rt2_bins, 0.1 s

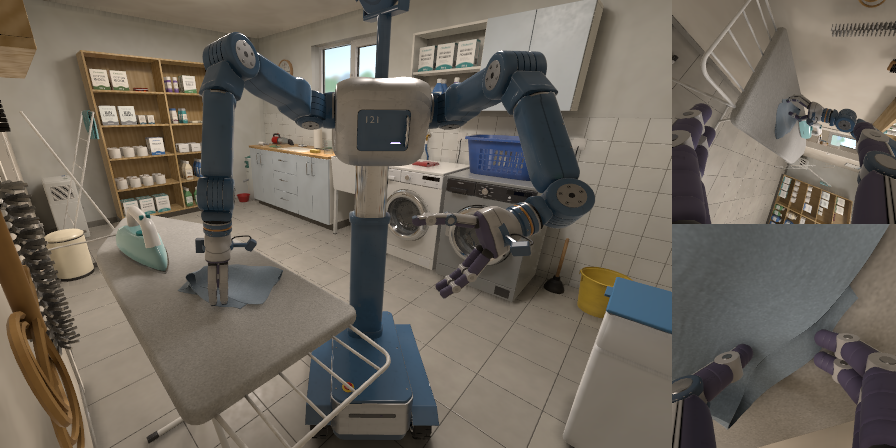R 524 -415 899, 2 -10 -99, 95 31 -1, 57, tips 0 -38 145, 12 36 146, -12 36 147. L 650 37 1052, 5 -91 -40, 1 -40 92, 126, tips 0 76 146, 12 -74 147, -12 -74 147. Camera 1152 -136 1296, -94 -1 -34, -1 100 0

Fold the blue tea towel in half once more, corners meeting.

0 128 127 128 127 128 132 96 128 121 128 128 136 128 128 134 128 128 128 128 128 128 128 0 128 128 128 128 128 128 128 128 128
